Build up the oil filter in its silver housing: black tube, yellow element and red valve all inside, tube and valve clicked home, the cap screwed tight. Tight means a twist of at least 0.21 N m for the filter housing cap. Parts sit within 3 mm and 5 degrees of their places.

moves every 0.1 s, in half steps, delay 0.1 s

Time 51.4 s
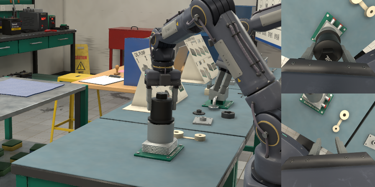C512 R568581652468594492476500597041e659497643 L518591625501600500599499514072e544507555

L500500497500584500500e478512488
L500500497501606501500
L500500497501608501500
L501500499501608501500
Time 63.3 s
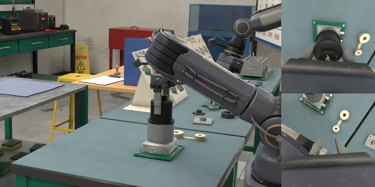C512 R568581652468594492476500597041e659497643 L518593625500600500556500583071e515537547

L500500497500598500500e487526502
L500500497500584500500
L500500497500568500500
L501500496500556500500
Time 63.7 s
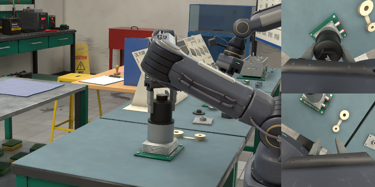C512 R568581652468594492476500597041e659497643 L518593625500600500593500536072e513541547

L501500496500548500500
L501500496500542500500e493516502
L500500497500528500500
hold
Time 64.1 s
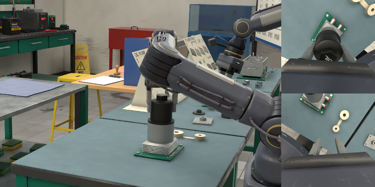C512 R568581652468594492476500597041e659497643 L518593625500600500600500510072e512543547

hold
L501500499500502500520
hold
hold
hold
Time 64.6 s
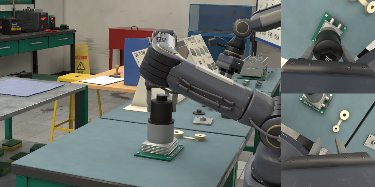C512 R568581652468595492476500597041e659497643 L518593625500600500600500509081e512543547

L501498499
hold
L501494499
L503478500
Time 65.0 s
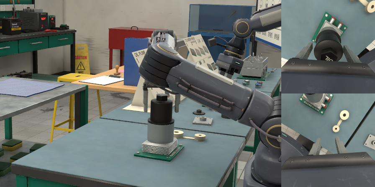C512 R568581652468595492476500597041e659497643 L517593625500600500600500508092e512543547

L503456500
L501430499
L504414496e512478508
L513410483e511478500
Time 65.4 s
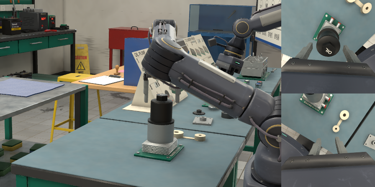C512 R568581652468594492476500597041e659497643 L518580625500600500600500508092e514538548

L526420469e514472485
L538442450e513468463
L547468440e508476450
L540486448
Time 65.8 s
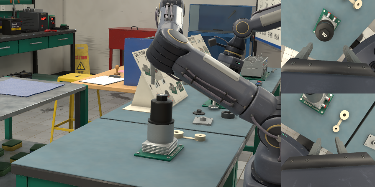C512 R568581652468594492476500597041e659497643 L525568616500600500600500508092e516532541

L530492462
L515496481
hold
hold
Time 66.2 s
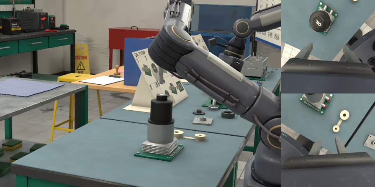C512 R568581652468595492476500597041e659497643 L528567611500600500600500508092e517530537

hold
hold
hold
hold
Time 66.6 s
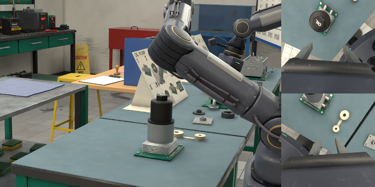C512 R568581652468595492476500597041e659497643 L528567611500600500600500508092e517531537

hold
hold
hold
hold
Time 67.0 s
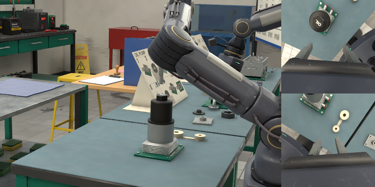C512 R568581652468595492476500597041e659497643 L528567611500600500600500508092e517531537

done
